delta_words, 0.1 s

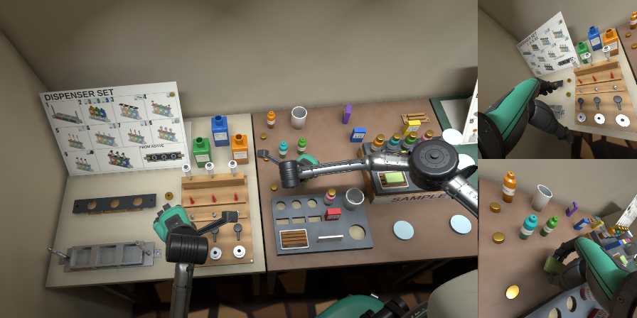R 139 1011 515, 0 100 2, 63 -1 77, 29, tips 15 24 124, 24 68 126, 6 69 125, -10 43 56, -22 42 51. L -174 814 271, -1 100 0, 53 1 -85, 96, tips 15 12 123, 21 -106 124, 4 -106 125, -13 -107 122, -28 -104 102. Base. Camera 1056, -5 87 50, 100 6 0

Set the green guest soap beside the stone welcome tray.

R right 1 down 15 away 7 tipaway 1 cw 1 close 15t501511497i499494499m500495499r500499500l500500500 L right 0
